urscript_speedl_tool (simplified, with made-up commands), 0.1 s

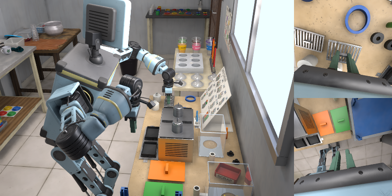R -80 726 1012, 0 100 0, -13 0 -99, 17. L 119 1039 1760, 0 100 0, -9 0 -100, 23. Base. Camera 1109, -2 50 87, 100 3 0

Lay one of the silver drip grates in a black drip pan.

right: speedl(in_tool([0.000, 0.000, 0.000, 0.00, 0.00, 0.00]), a=5)
right: rq_move(216)
left: speedl(in_tool([-0.118, 0.142, -0.107, 0.00, 0.00, 0.00]), a=5)
left: rq_move(255)
set_base([0.000, 0.000, 0.00])
